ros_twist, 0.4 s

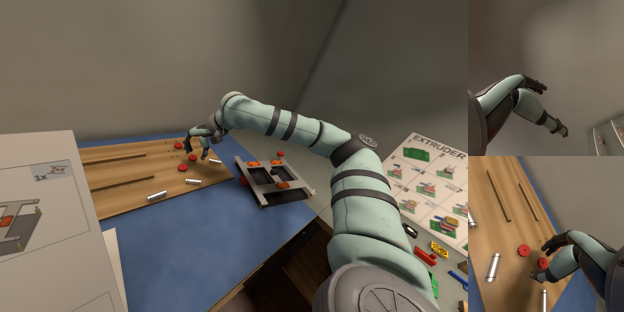R 597 -286 77, 0 -1 -100, 93 36 0, 41, tips 13 13 105, 20 66 105, 5 66 105. L 556 429 355, 69 13 -71, -70 -13 -70, 79, tips 12 7 104, 18 -85 106, 3 -85 105. Base. Head -42 20. Camera 250 -62 378, 54 -63 -56, -63 -74 23

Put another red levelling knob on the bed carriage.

right_twist: {linear: {x: 0.020, y: 0.081, z: -0.065}, angular: {x: 0.00, y: 0.00, z: 0.10}}
right_gripper: {position: 0.041}
right_thumb: {thumb_x: 0.000, thumb_y: 0.000, thumb_z: 0.000}
right_index: {index_x: 0.000, index_y: 0.000, index_z: 0.000}
right_middle: {middle_x: 0.000, middle_y: 0.000, middle_z: 0.000}
left_twist: {linear: {x: 0.000, y: 0.001, z: 0.000}, angular: {x: 0.00, y: 0.00, z: 0.00}}
left_gripper: {position: 0.079}
left_thumb: {thumb_x: 0.000, thumb_y: 0.000, thumb_z: 0.000}
left_index: {index_x: 0.000, index_y: 0.000, index_z: 0.000}
left_middle: {middle_x: 0.000, middle_y: 0.000, middle_z: 0.000}
cmd_vel: {linear: {x: 0.000, y: 0.000}, angular: {z: 0.000}}
head: {pan: 0.00, tilt: 0.00}
